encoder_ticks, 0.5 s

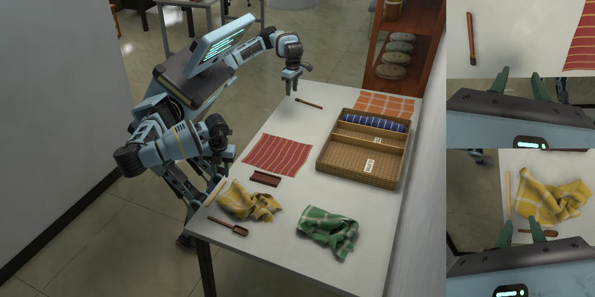R joints 149 74 -97 119 105 -101 -58, 419 -364 941, -1 1 -100, 97 26 -1, 34. L joints 154 60 -103 113 109 -96 38, 461 298 959, 0 0 -100, -25 -97 0, 47. Torso joints 298. Base. Camera 960 -1243 1825, -41 69 -60, 88 47 -7
3739,2887,950,3404,3245,893,1384,34,3798,2725,881,3332,3286,953,2483,47,298,0,0,2048

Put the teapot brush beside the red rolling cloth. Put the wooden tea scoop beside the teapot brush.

3706,2898,964,3322,3206,889,1069,34,3776,2785,880,3294,3246,935,2390,46,298,0,0,2048
